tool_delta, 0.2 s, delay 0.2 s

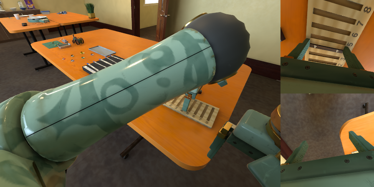R 192 260 82, 1 100 -1, -66 1 75, 110. L 221 385 414, 0 100 0, -61 0 -79, 89. Camera 1147, 0 63 78, 100 0 0

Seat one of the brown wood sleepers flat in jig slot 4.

R500500500 L500500500500500500515
